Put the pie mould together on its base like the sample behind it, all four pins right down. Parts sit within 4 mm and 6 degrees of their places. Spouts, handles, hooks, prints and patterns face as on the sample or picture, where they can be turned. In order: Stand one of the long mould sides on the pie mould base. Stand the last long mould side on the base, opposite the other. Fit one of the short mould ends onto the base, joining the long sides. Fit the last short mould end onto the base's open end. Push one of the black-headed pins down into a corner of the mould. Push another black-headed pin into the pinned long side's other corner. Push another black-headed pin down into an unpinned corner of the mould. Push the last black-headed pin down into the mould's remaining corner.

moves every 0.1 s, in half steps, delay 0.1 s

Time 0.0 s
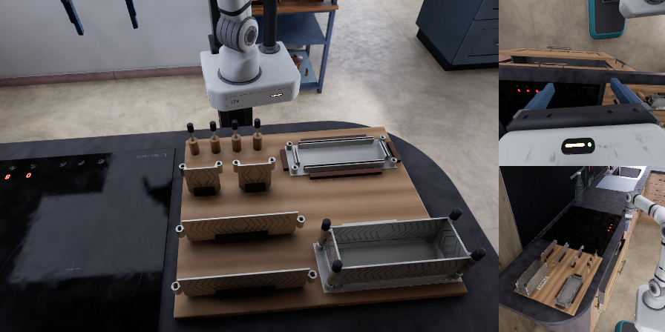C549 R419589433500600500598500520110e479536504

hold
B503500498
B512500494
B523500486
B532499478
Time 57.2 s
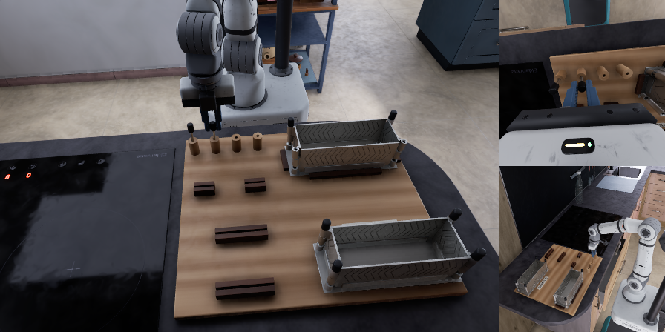C549 R477632394500600500600500506014e493535477

hold
R500494500
R500482500
R500462500
R500442500
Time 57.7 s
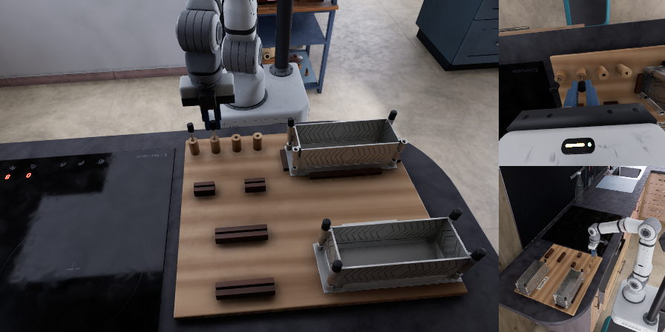C549 R477630394500600500600500506013e493535478

R505426497
R515422494
R535428484
R560440471
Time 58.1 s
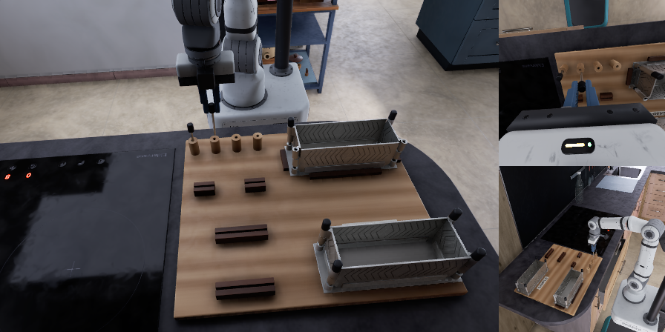C549 R478616394500600500600500506013e494535482

R582460462
R592484457
R595500455
R597504456
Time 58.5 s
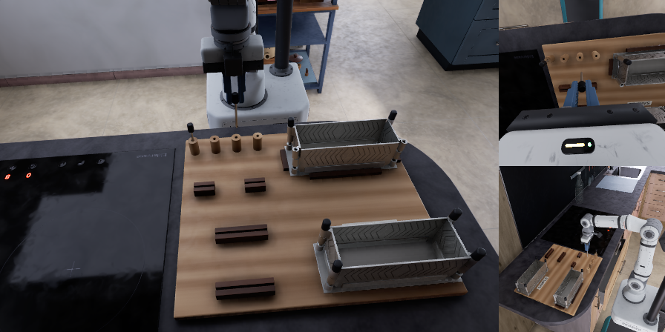C549 R494607387500600500600500506013e494535478

R597506456
R594506457
R580506461
R560506471
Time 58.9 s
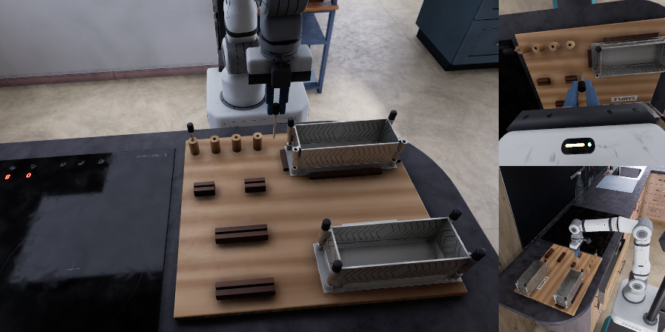C549 R514608378500600500600500506013e497536468

R537504483
R517502493
R503502499500500500500
hold
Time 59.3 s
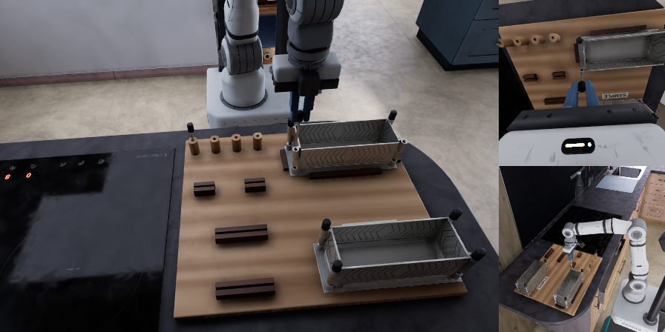C549 R523609374500600500600500506013e499537462

R500500500
hold
hold
R500506500501500498500
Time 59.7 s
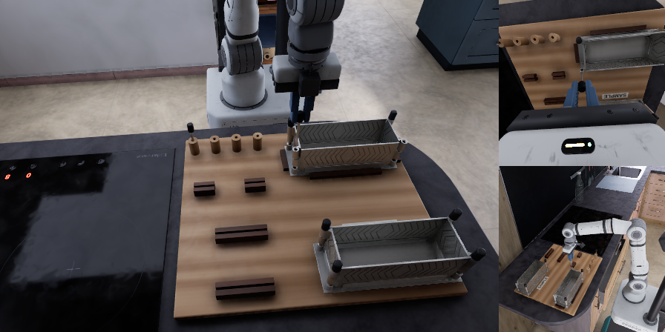C549 R523609374500600500600500506013e499537462

R500512500
R499516502
R499520502
R502526501
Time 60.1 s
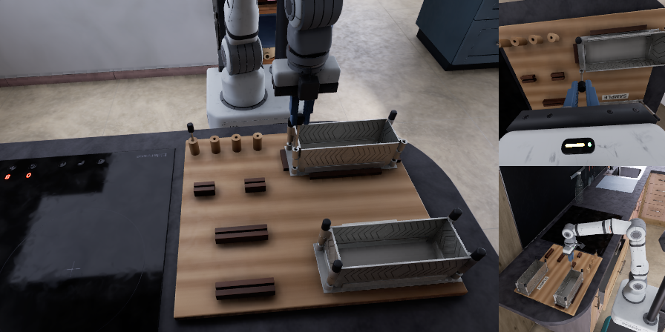C549 R523611374501600500600499506013e499537462

R503532499
R504534499
R502536501
R502534501
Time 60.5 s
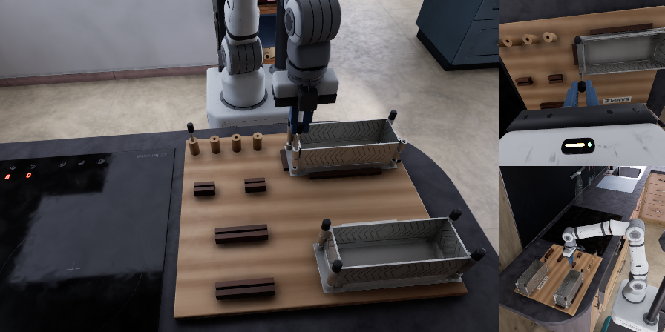C549 R524617374501600501600499506013e500537460

R500534500
R500532500
R499530502
R499524502
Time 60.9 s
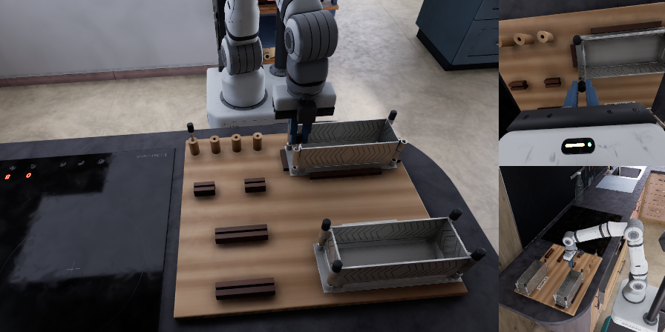C549 R524625374501600500600499506013e500538458

R500518500
R500514500
R500510500
hold
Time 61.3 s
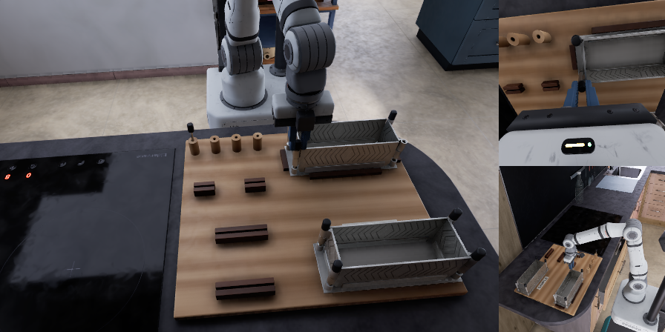C549 R524629374501600500600499506013e501538457

hold
hold
R500500500501500498516
hold
hold
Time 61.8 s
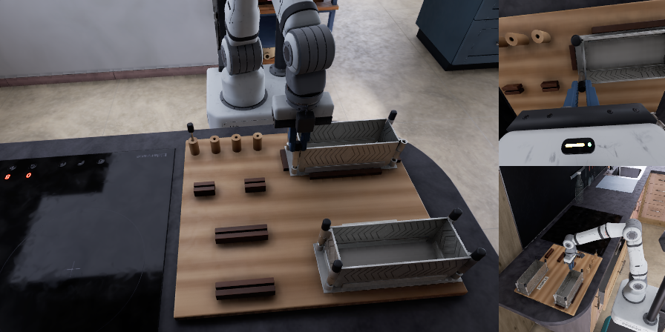C549 R524630374501600500600499506015e501538457

hold
R500498500
R500486500
R500472500
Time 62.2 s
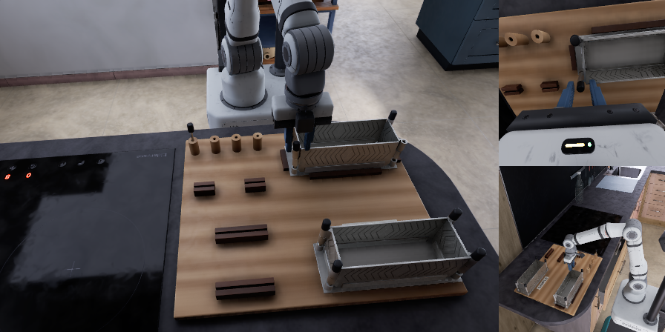C549 R524630374502600501600498506029e501538457

R495462503
R485460506
R460472514
R431490524499500502500
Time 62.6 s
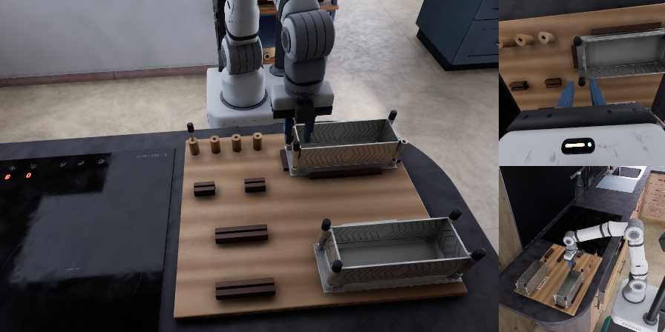C549 R523623374502600501600498506029e500537460

R410500531
R398504534
R396504535
R393504536
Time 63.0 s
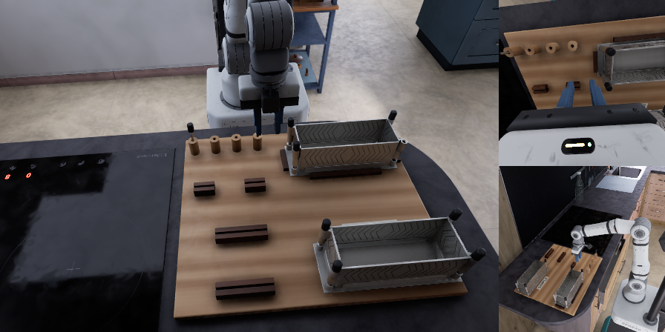C549 R505622380501600500600499506029e495536468

R393504536
R394504534
R396504535
R400504534501498503500
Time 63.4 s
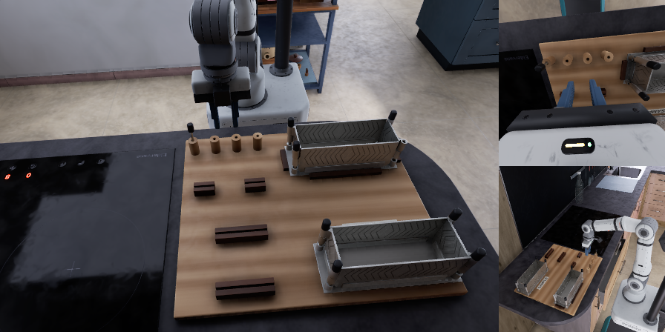C549 R483623387502600500600498506029e493535474

R417504529
R439502520499500502500
R465502510
hold
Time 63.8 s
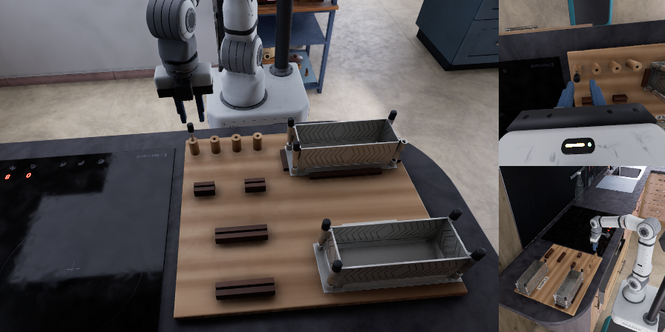C549 R465624393501600500600499507029e492535476

hold
hold
hold
R500516500
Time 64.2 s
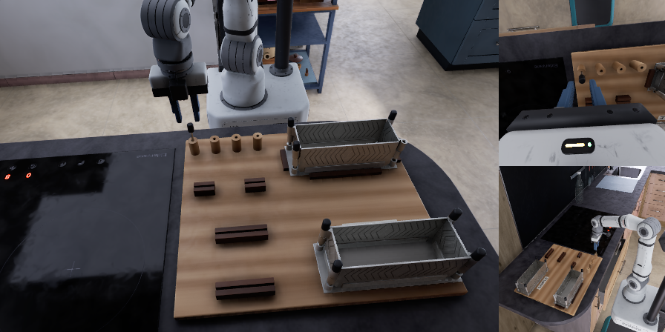C549 R464624393501600500600499507029e492535476

R500532500
R499538502
R499534502
R502522501
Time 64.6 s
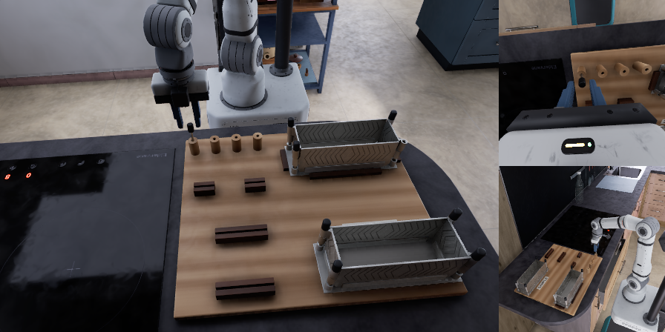C549 R463629393500600500600500507029e491535474

hold
R500500500
hold
R500500500499500502471
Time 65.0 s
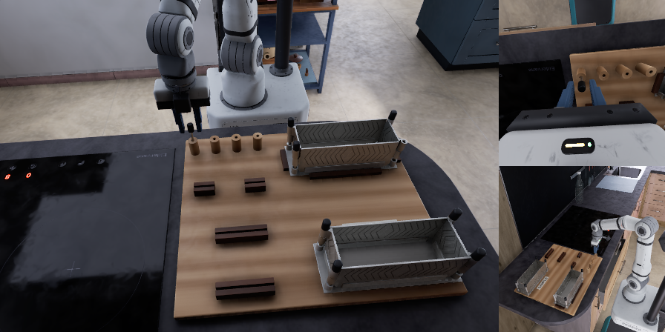C549 R464632393500600500600500507029e491535473

R500500500
hold
hold
hold
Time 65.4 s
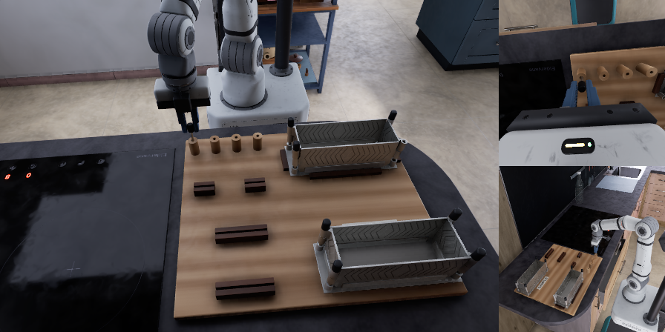C549 R464632393500600500600500507014e491535473

hold
R500496500
R500486500
R500470500
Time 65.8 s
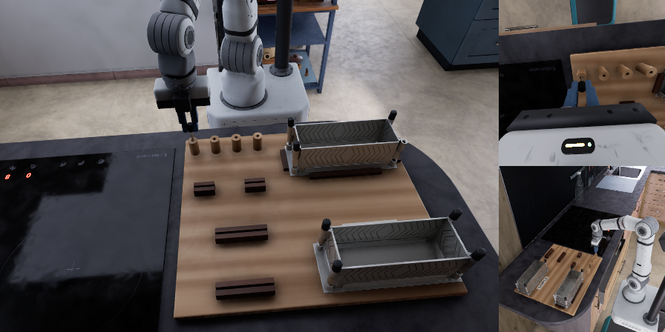C549 R464631393500600500600500507013e491535473

R500444500
R504424499
R520416496
R540420494
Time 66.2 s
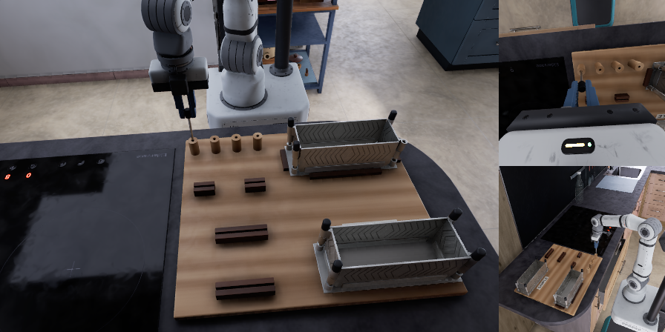C549 R464619393500600499600500506013e492535477

R571440490
R597462486
R611484484
R613496483501500498500
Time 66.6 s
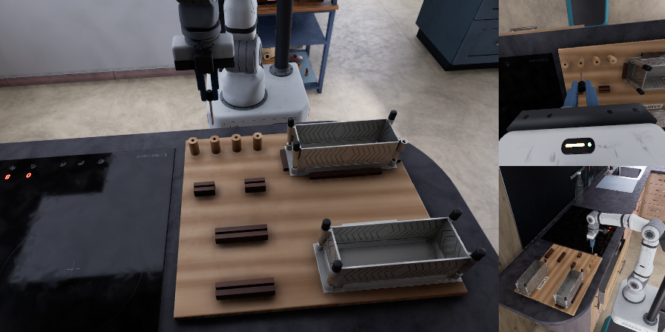C549 R481607391499600500600501507013e494535482

R615502483
R615504483
R615504483
R615504483
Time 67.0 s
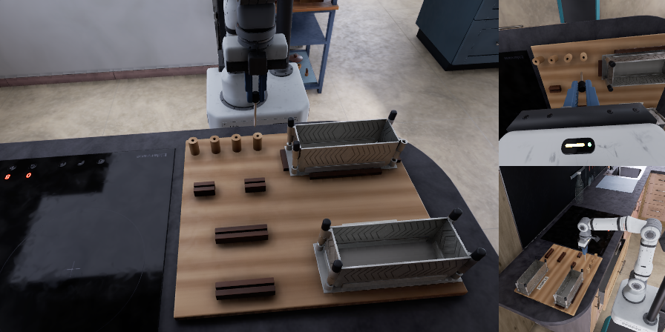C549 R505607388499600500600501507013e494535480

R615504483
R616504481
R616504481
R615504483
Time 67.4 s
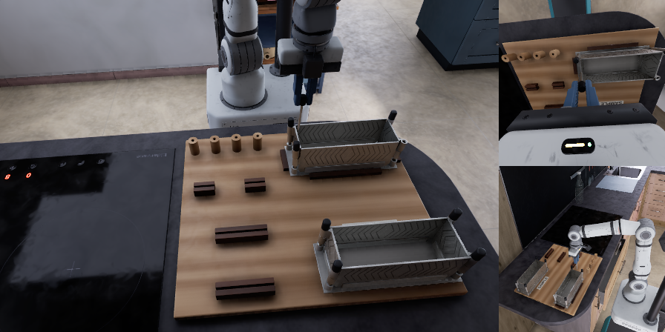C549 R529608385499600500600501507013e497535472

R613504483
R613504483
R616504481
R616504481
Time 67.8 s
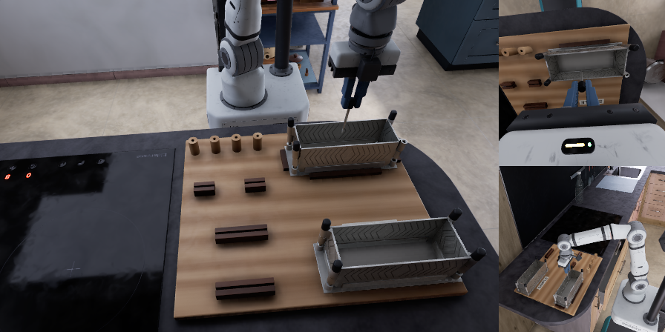C549 R553608382499600500600501507013e505537462

R615504483
R611504484
R591504486
R569504489
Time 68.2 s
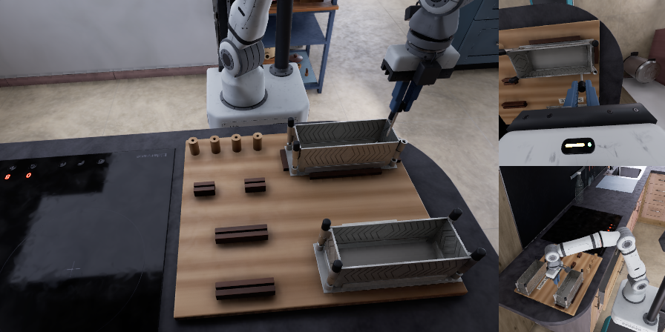C549 R577609379499600500600501507013e518542452

R537502495
R513500498
hold
hold
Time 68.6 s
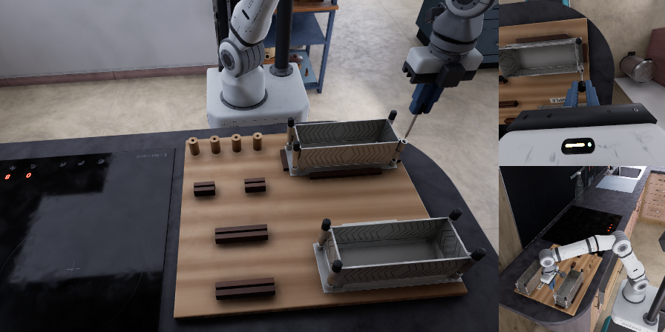C549 R584609378500600500600500507013e524546448

hold
R500504500501500498500
R500510500
R498516499
R498520499498500499500
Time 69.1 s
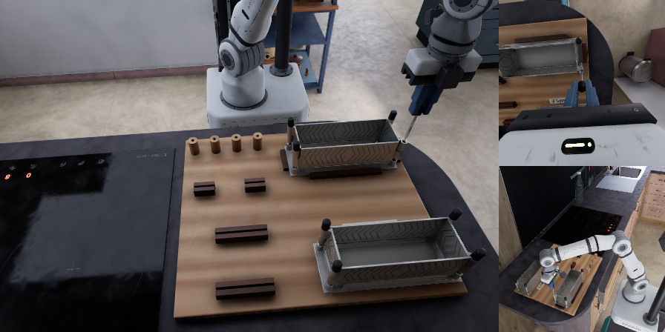C549 R584610378501600501600499507013e523546448

R497526501
R496532501
R496534499
R496536499
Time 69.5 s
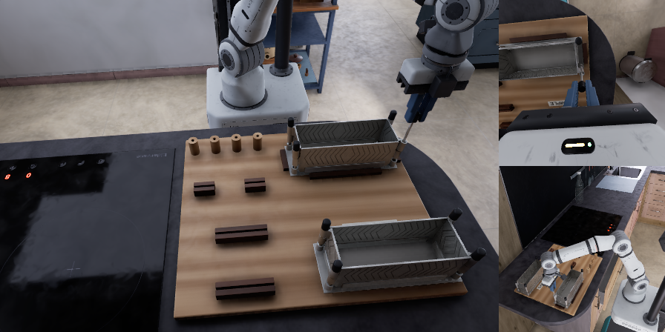C549 R583615378501600500600499507013e523545448

R497536501
R499534502
R500532500
R500528500
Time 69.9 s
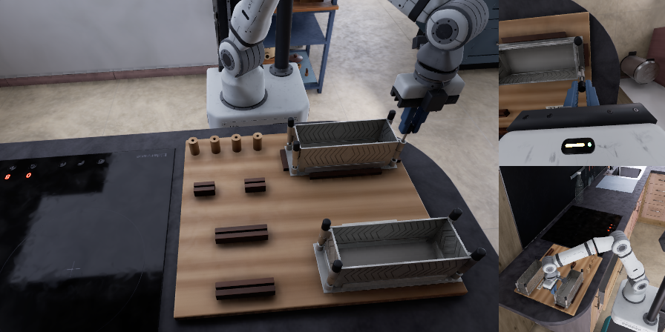C549 R583623378501600500600499507013e524546447

R500524500
R499520502
R500514500
R500508500
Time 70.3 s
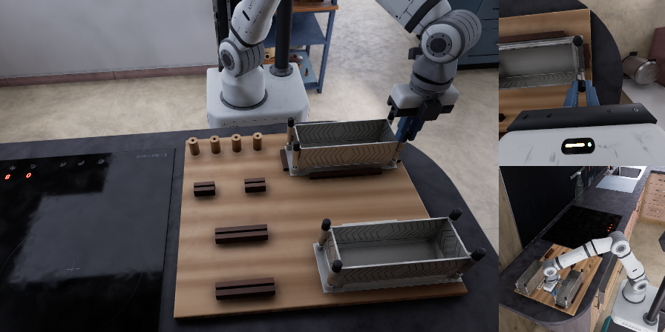C549 R583629378501600500600499507013e524546446

R500504500
hold
hold
R500502500500500500523
hold
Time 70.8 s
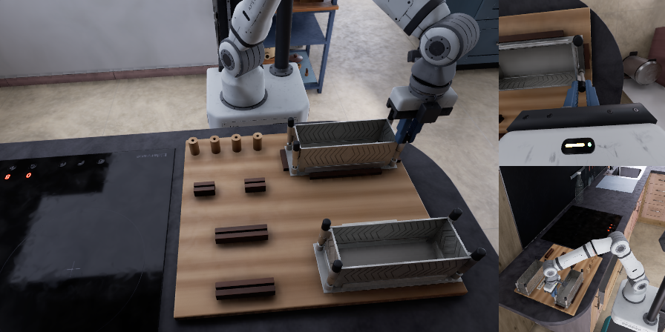C549 R583630378501600500600499507013e525547446

hold
hold
hold
hold
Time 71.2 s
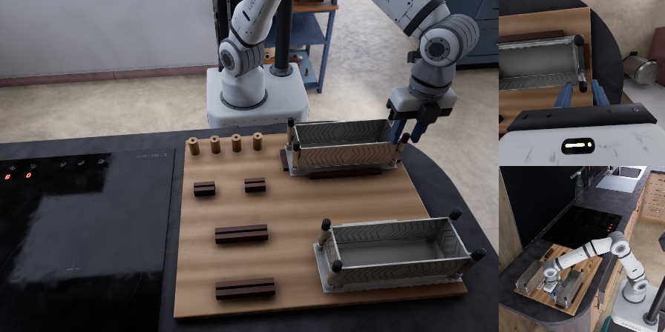C549 R583630378501600500600499507036e525547446

R499492502
R499480502
R500462500
R500442500
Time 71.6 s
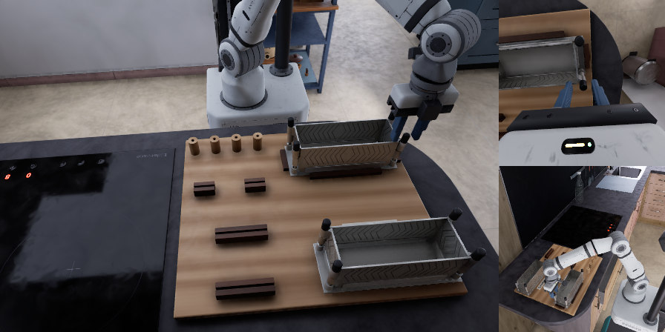C549 R583627378501600500600499507036e524546446

R500428500
R500422500
R500434500
R500454500
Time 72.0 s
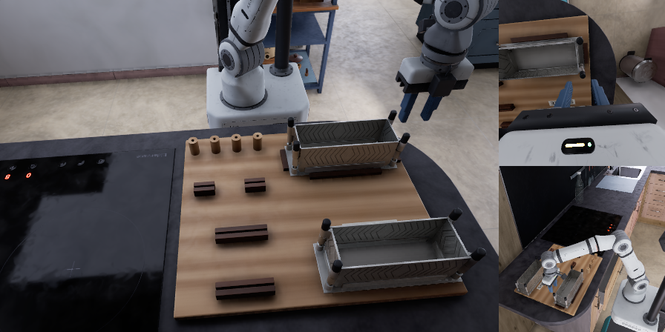C549 R583612378501600499600499507036e523545448

R500474500
R500488500
hold
hold
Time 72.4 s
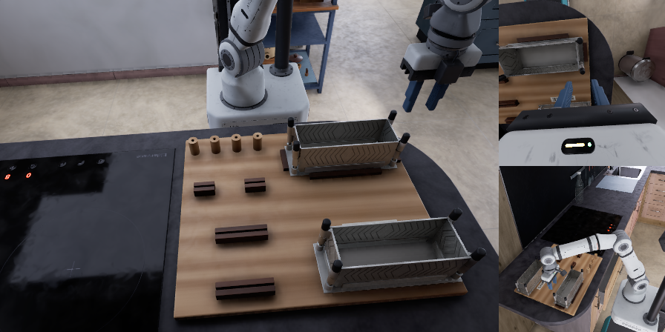C549 R583607378501600500600499507036e522545449

hold
hold
hold
hold
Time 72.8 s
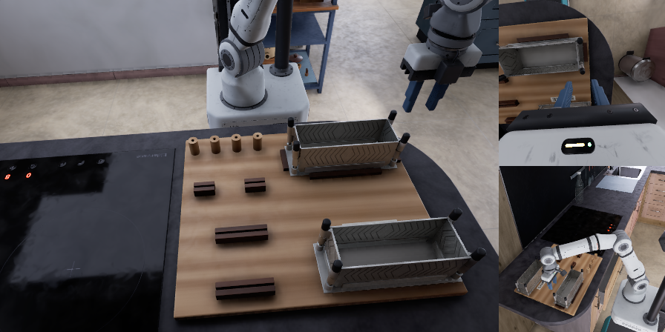C549 R583607378501600500600499507036e522545449

hold
hold
hold
hold
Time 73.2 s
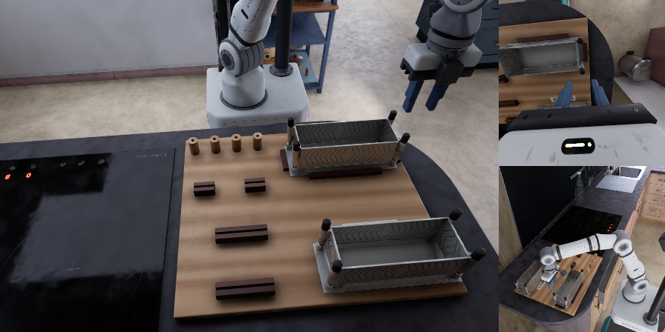C549 R583607378501600500600499507036e522545449

done
